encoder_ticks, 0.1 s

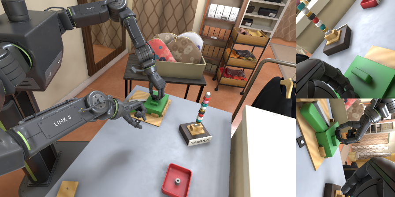R joints 102 81 -115 136 36 -33 7, 478 -232 118, 64 -18 -75, 42 90 14, 13, tips 12 21 105, 13 58 106, 6 36 62, -8 34 55, -18 33 50. L joints 105 21 -122 95 77 -33 42, 551 -8 57, -2 1 -100, -73 68 2, 18, tips 12 -24 104, 20 -55 105, 5 -54 105, -8 -34 49, -18 -33 45. Torso joints 658. Base. Camera 439 -676 585, 9 77 -63, 100 -6 8
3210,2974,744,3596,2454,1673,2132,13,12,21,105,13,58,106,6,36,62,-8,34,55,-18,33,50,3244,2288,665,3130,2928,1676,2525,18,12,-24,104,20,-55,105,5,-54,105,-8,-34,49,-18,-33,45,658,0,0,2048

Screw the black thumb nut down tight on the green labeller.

3211,2974,745,3596,2454,1673,2131,13,12,21,105,12,58,106,6,36,62,-8,34,55,-18,33,50,3140,2327,797,3025,3259,1627,1872,3,13,-42,98,19,-46,102,5,-44,101,-8,-35,49,-18,-34,44,658,0,0,2048
